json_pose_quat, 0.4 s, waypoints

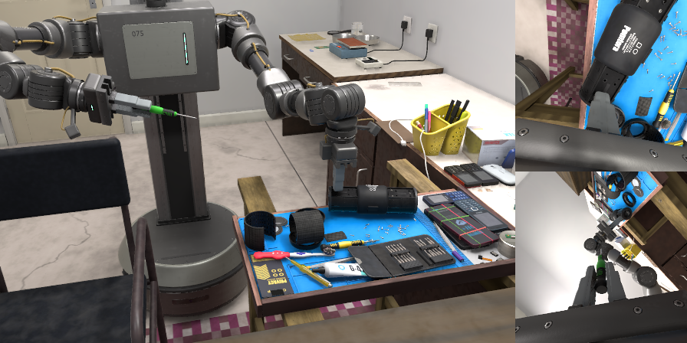R 652 -31 289, 19 96 -22, -52 -9 -85, 16. L 709 393 77, 0 0 -100, 100 -7 0, 0. Camera 1620 47 611, -88 15 -46, 18 98 -3
{"right": {"position": [0.652, -0.031, 0.289], "rotation": [0.615, -0.733, 0.272, 0.101], "gripper": 0.016}, "left": {"position": [0.709, 0.393, 0.077], "rotation": [0.002, -0.730, -0.683, 0.001], "gripper": 0.000}}

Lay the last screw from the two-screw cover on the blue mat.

{"right": {"gripper": 0.000}, "left": {"position": [0.709, 0.394, 0.075], "rotation": [0.003, -0.730, -0.683, 0.001]}}
